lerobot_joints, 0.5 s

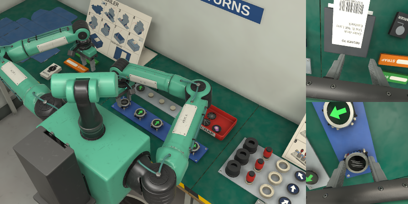R joints 92 -13 -95 87 -88 85 -162, 416 226 39, 0 0 -100, -99 15 0, 49. L joints 106 86 -94 121 97 -99 33, 426 456 132, 0 0 -100, 4 100 0, 53. Torso joints 510. Base. Camera -328 -562 1226, 52 42 -74, 62 -78 -2
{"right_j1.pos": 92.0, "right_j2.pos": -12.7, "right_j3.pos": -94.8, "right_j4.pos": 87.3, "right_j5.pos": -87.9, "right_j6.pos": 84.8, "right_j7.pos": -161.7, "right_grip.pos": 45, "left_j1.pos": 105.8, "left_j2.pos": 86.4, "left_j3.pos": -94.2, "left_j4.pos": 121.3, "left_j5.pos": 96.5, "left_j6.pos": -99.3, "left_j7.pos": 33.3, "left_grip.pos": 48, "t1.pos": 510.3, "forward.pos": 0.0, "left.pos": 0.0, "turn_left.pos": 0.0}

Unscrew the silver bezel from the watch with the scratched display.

{"right_j1.pos": 92.0, "right_j2.pos": -12.7, "right_j3.pos": -94.8, "right_j4.pos": 87.2, "right_j5.pos": -87.8, "right_j6.pos": 84.8, "right_j7.pos": -162.0, "right_grip.pos": 58, "left_j1.pos": 105.8, "left_j2.pos": 86.3, "left_j3.pos": -94.2, "left_j4.pos": 121.3, "left_j5.pos": 96.5, "left_j6.pos": -99.3, "left_j7.pos": 33.3, "left_grip.pos": 48, "t1.pos": 510.2, "forward.pos": 0.0, "left.pos": 0.0, "turn_left.pos": 0.0}
